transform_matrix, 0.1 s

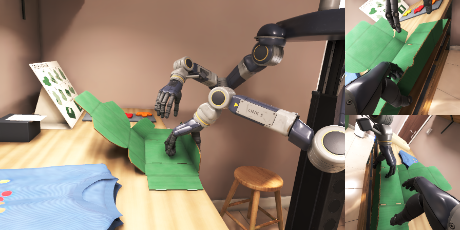R 490 -219 110, 9 11 -99, 65 75 14, 93, tips 15 -7 124, 21 101 125, 4 101 125, -12 102 122, -28 101 104. L 494 -40 18, -4 -3 -100, -76 65 1, 63, tips 16 -7 125, 21 -87 125, 4 -84 125, -12 -87 122, -28 -89 109. Base. Camera 797 677 331, -32 -92 -23, -95 31 7
right matrix: -0.756 0.648 0.093 0.490 0.654 0.749 0.107 -0.219 0.000 0.141 -0.990 0.110; gripper: 0.093; thumb: 0.015 -0.007 0.124; index: 0.021 0.101 0.125; middle: 0.004 0.101 0.125; ring: -0.012 0.102 0.122; little: -0.028 0.101 0.104
left matrix: -0.651 -0.758 -0.042 0.494 -0.757 0.653 -0.031 -0.040 0.051 0.011 -0.999 0.018; gripper: 0.063; thumb: 0.016 -0.007 0.125; index: 0.021 -0.087 0.125; middle: 0.004 -0.084 0.125; ring: -0.012 -0.087 0.122; little: -0.028 -0.089 0.109
base: 0.000 0.000 0.000

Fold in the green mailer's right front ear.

right matrix: -0.757 0.647 0.091 0.491 0.653 0.750 0.106 -0.219 0.000 0.140 -0.990 0.109; gripper: 0.070; thumb: 0.015 0.005 0.124; index: 0.021 0.088 0.125; middle: 0.004 0.089 0.125; ring: -0.012 0.089 0.122; little: -0.028 0.092 0.108
left matrix: -0.651 -0.756 -0.069 0.493 -0.757 0.653 -0.015 -0.039 0.057 0.043 -0.997 0.008; gripper: 0.067; thumb: 0.016 -0.008 0.125; middle: 0.003 -0.094 0.128
